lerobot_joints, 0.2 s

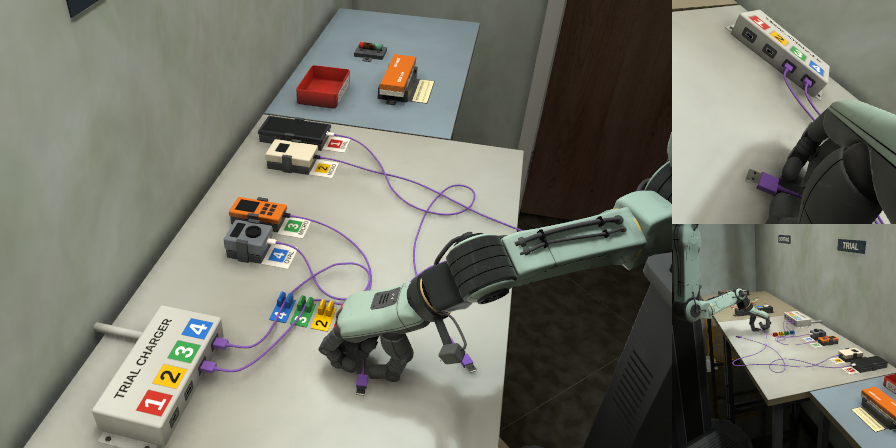R joints -102 -14 109 -27 -64 45, 68 409 850, 3 7 -100, 46 88 7, 7, tips 22 38 129, 24 74 130, 8 53 89, -13 49 80. Torso joints 766. Base. Camera -536 576 1620, 77 -16 -62, -20 -98 1
{"j1.pos": -101.8, "j2.pos": -13.8, "j3.pos": 109.1, "j4.pos": -27.3, "j5.pos": -63.9, "j6.pos": 44.8, "grip.pos": 6, "thumb_x.pos": 22.5, "thumb_y.pos": 37.6, "thumb_z.pos": 128.8, "index_x.pos": 24.2, "index_y.pos": 74.1, "index_z.pos": 130.2, "middle_x.pos": 8.2, "middle_y.pos": 52.6, "middle_z.pos": 89.4, "ring_x.pos": -13.3, "ring_y.pos": 48.5, "ring_z.pos": 79.8, "t1.pos": 766.0, "forward.pos": 0.0, "left.pos": 0.0, "turn_left.pos": 0.0}

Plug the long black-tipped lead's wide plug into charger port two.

{"j1.pos": -101.8, "j2.pos": -13.8, "j3.pos": 109.1, "j4.pos": -27.4, "j5.pos": -64.0, "j6.pos": 44.9, "grip.pos": 5, "thumb_x.pos": 21.5, "thumb_y.pos": 37.6, "thumb_z.pos": 128.8, "index_x.pos": 24.2, "index_y.pos": 73.1, "index_z.pos": 130.2, "middle_x.pos": 7.2, "middle_y.pos": 52.6, "middle_z.pos": 89.4, "ring_x.pos": -13.3, "ring_y.pos": 47.6, "ring_z.pos": 79.8, "t1.pos": 766.0, "forward.pos": 0.0, "left.pos": 0.0, "turn_left.pos": 0.0}
